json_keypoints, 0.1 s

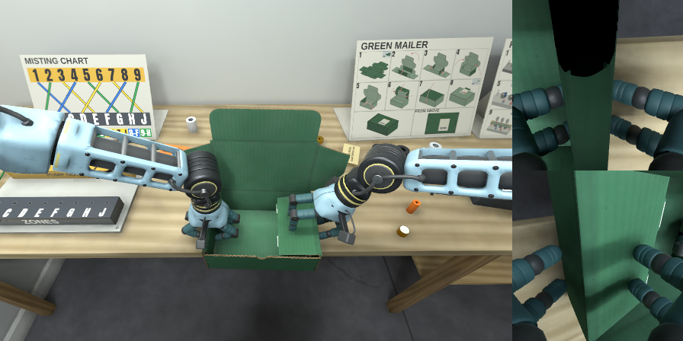R 410 -111 58, 1 45 -89, 3 89 45, 60, tips 19 -38 120, 19 38 120, -19 38 120, -19 -38 120. L 420 104 1, 1 4 -100, 4 100 4, 13, tips 19 14 109, 19 -15 109, -19 -15 109, -19 15 109. Base. Head 0 48. Camera 130 -1 560, 66 0 -75, 0 -100 0
{"right": {"points": [408.2, -165.1, 164.7, 408.8, -146.4, 39.6, 410.9, -75.3, 75.7], "thumb": [18.6, -38.1, 119.9], "index": [18.6, 37.9, 119.7], "middle": [-18.6, 37.8, 119.7], "ring": [-18.6, -38.3, 120.1]}, "left": {"points": [419.4, 99.6, 121.1, 420.8, 120.5, 1.8, 419.4, 87.6, 0.6], "thumb": [18.6, 14.4, 109.1], "index": [18.6, -14.8, 108.9], "middle": [-18.6, -14.8, 108.8], "ring": [-18.6, 14.6, 109.1]}, "base": [0.0, 0.0, 0.000], "head": [0.000, 0.844]}

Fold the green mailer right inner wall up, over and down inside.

{"right": {"points": [410.2, -148.3, 163.3, 409.6, -156.1, 37.0, 412.0, -78.7, 57.7], "thumb": [18.6, -38.3, 119.9], "index": [18.6, 38.1, 119.9], "middle": [-18.6, 38.1, 119.9], "ring": [-18.6, -38.3, 120.0]}, "left": {"points": [419.6, 99.9, 115.5, 420.6, 120.8, -3.7, 419.3, 90.0, -5.1], "thumb": [18.6, 14.2, 108.9], "index": [18.6, -12.1, 107.9], "middle": [-18.6, -13.0, 107.9], "ring": [-18.6, 14.2, 108.9]}, "base": [0.0, 0.1, 0.000], "head": [0.001, 0.842]}
